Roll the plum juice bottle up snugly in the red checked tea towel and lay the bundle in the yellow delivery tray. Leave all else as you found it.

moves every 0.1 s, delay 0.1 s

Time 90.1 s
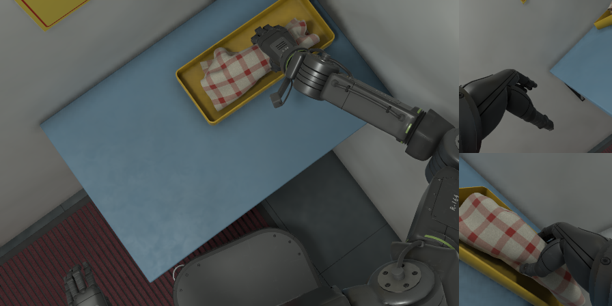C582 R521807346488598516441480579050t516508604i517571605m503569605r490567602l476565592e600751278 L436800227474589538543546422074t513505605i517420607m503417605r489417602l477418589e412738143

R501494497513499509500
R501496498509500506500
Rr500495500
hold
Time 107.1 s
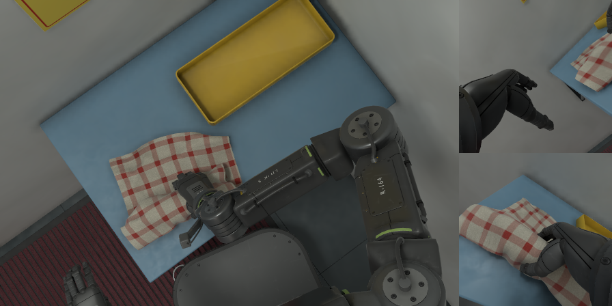C582 R480816269490597477448514584048t516509604i517571605m503569605r490565602l476565592e563751291 L436800227474589538543546422074t513505605i518420607m503417605r489417602l477418589e412738143

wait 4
R500501499
hold
Li500498499
Li500498499
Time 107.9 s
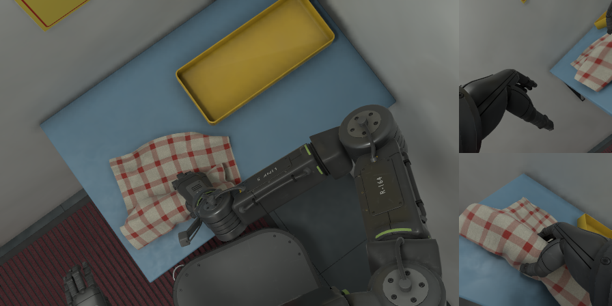C582 R480816269490597477447514584048t516509604i517571605m503569605r490565602l476565592e563751291 L436800227474589538543546422074t513505605i518419607m503417605r489417602l477418589e412738143

Li500498499
hold
Li500496498
Re504505496 Li500496498
Re513518485 Li500496498
Re519530473
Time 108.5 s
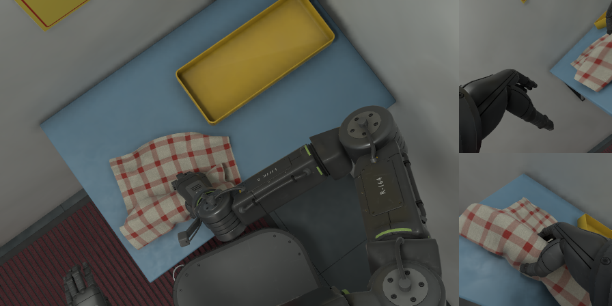C582 R480816269490597477448515584048t516509604i517571605m503569605r490565602l476565592e564753290 L436800227474589538543546422074t513505605i517421607m503417605r489417602l477418589e412738143

Re521536464
Re520537458
Re517536454
Re513535450
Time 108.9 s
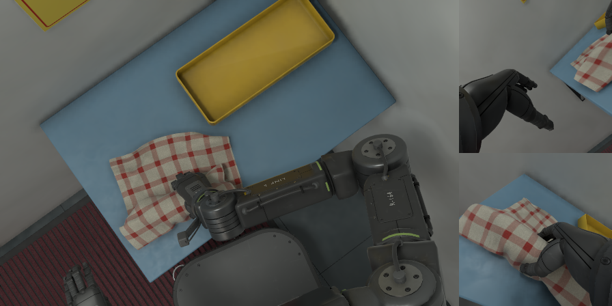C582 R480816268490597477447515584048t516509604i517571605m503569605r490565602l476565592e570765277 L436800227474589538543546422074t513505605i517421607m503417605r489417602l477418589e412738143

Re508533447
Re504527451
R502501500
hold
